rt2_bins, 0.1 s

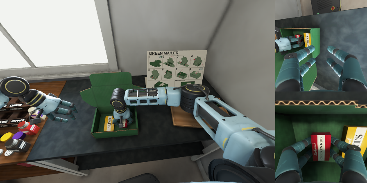R 444 -17 23, 0 0 -100, 16 99 0, 40, tips 18 -28 131, 19 28 131, -19 28 131, -19 -28 131. L 465 224 161, -7 -42 -90, 16 89 -43, 30, tips 18 23 131, 19 -23 131, -19 -23 131, -19 23 131. Base. Head -15 47. Camera 131 -19 611, 66 -18 -73, -26 -97 0

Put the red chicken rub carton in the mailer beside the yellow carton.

0 128 128 128 128 128 128 198 128 128 128 128 128 128 128 128 128 128 128 128 128 128 128 128 128 128 185 128 128 128 128 128 128 128 128 128 128 128 128 128 128 128 128 128
